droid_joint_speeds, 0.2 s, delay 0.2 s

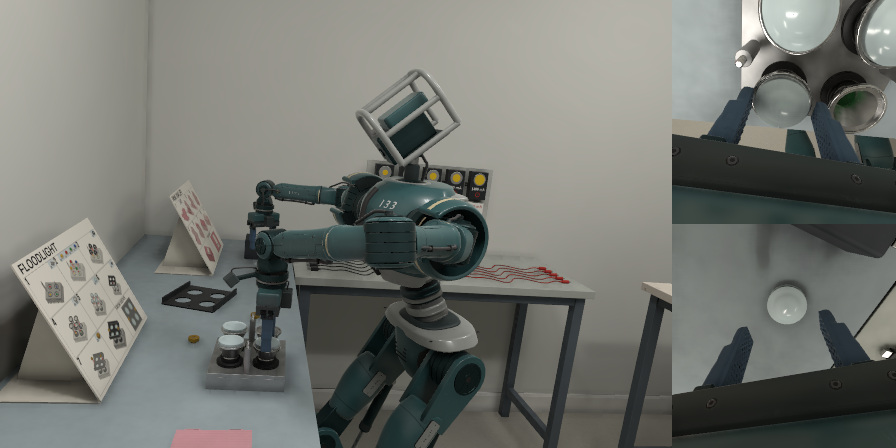R joints 108 114 -105 81 -97 90 40, 197 -696 82, 1 0 -100, -95 -31 -1, 68. L joints 101 37 -109 110 -85 76 48, 417 131 94, -1 0 -100, -39 -92 1, 60. Torso joints 354. Base. Camera 752 1159 574, -41 -89 -20, -91 40 9

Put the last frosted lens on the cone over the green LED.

[0.19, -0.02, -0.51, -0.10, 0.00, -0.35, -0.02, 0.38, 0.05, -0.02, -0.09, 0.00, 0.02, -0.08, 0.00, 0.46, 0.009, 0.000, 0.000, 0.00]
